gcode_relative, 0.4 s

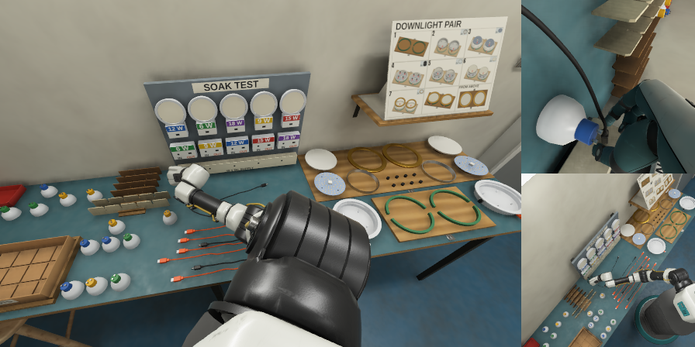R 552 -558 52, 34 -75 -56, 86 50 -14, 14, tips 15 27 124, 15 67 125, 7 44 74, -10 39 64, -21 39 59. Base. Head -69 46. Camera 21 -82 722, 24 -65 -72, -94 -35 0

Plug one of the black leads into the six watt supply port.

G91 G1 X1.8 Y-1.9 Z1.3 A-0.5 B-0.2 C0.0 S11.0
M100 (thumb) -0.2 1.4 0.4
M100 (index) 0.8 -3.2 0.1
M100 (ring) 0.1 1.0 1.0
M100 (base) -0.1 0.4 0.0
